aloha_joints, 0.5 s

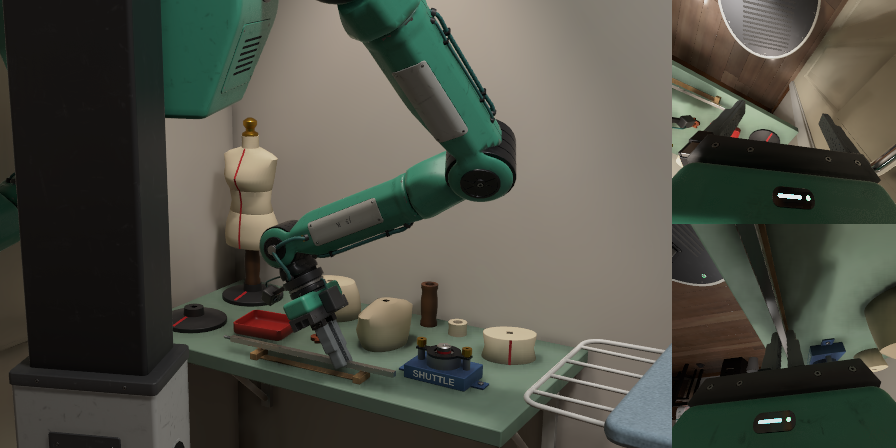R joints 35 29 -92 90 -140 95 4, 339 -214 29, -17 -47 -87, 94 -34 0, 9. L joints -17 3 -23 129 -4 -111 22, 297 135 198, 0 0 -100, 0 100 0, 110. Torso joints 898. Base. Camera -1189 -468 659, 95 16 -25, 17 -99 1
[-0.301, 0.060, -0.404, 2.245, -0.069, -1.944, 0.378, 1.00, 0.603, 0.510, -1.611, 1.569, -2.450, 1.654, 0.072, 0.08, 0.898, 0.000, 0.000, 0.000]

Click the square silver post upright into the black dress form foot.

[-0.301, 0.060, -0.404, 2.245, -0.069, -1.944, 0.378, 1.00, 0.649, 0.534, -1.510, 1.707, -2.365, 1.586, 0.056, 0.00, 0.898, 0.000, 0.000, 0.000]
